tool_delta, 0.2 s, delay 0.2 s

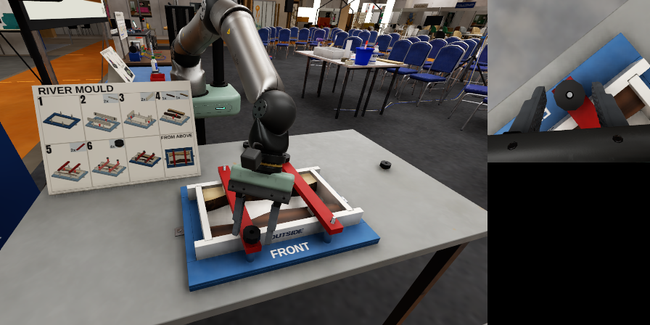R 26 341 295, -14 89 -43, -95 0 31, 52. Base. Camera 437, 1 53 85, 100 -3 0

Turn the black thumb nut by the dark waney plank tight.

R500502501546499410501 B500500500
